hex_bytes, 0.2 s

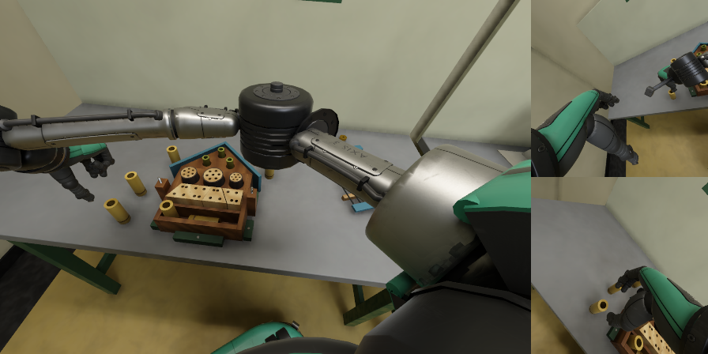R -346 355 289, -1 100 0, -24 0 97, 50, tips 16 15 124, 24 79 125, 6 79 125, -10 40 66, -21 39 59. L -464 108 90, 0 100 0, 32 0 -95, 96, tips 15 12 123, 21 -106 124, 4 -106 125, -13 -107 122, -28 -104 102. Base. Head -28 43. Camera 504, 3 74 67, 100 -4 0

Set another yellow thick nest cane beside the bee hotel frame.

7FC8069348057E57FF85D8017DF8018008008008007FE80D8017FE81780080080D800800800800800800000800800800800800800800800800800800800800800800800800800800800
